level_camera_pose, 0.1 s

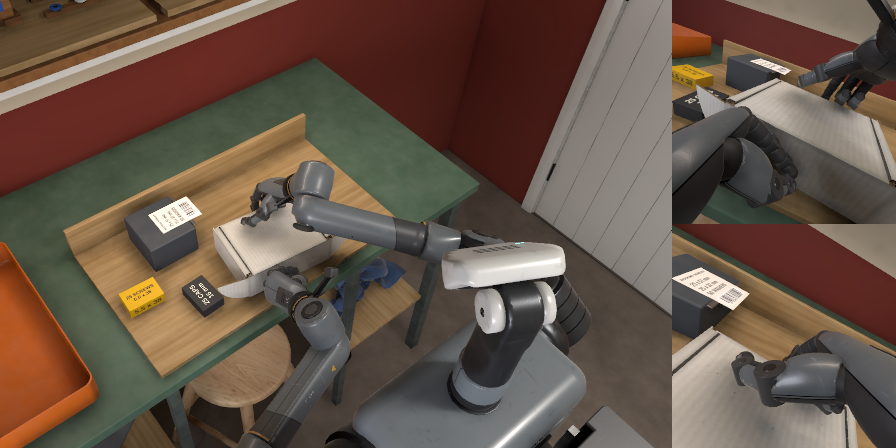R -89 1088 941, -15 98 -9, -55 -1 83, 2, tips 77 43 99, 27 80 127, 6 44 75, -13 40 67. L -26 1124 819, 21 61 77, 96 0 -26, 0, tips 14 -35 123, 23 -44 122, 6 -43 67, -13 -41 61. Base. Camera 1167, 5 76 65, 100 -6 0
R478772485485598491445499583002t500500500i500500500m500500500r500500500 L493781455521561577596500474000t500500500i500500500m500500500r500500500 B500500500

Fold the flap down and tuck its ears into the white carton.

R478773484485598490444500583001t500501500i498478496m500500499 L493781456522561576596500472000t502495499i500494502m500499502r500500501
